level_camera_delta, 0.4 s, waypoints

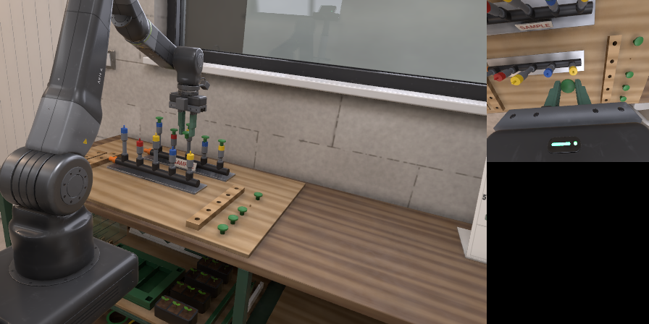R -154 302 1075, 0 100 0, 91 0 -42, 27. Base. Camera 508, 3 34 94, 100 -10 0

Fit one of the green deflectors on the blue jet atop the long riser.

R361478566500500500496
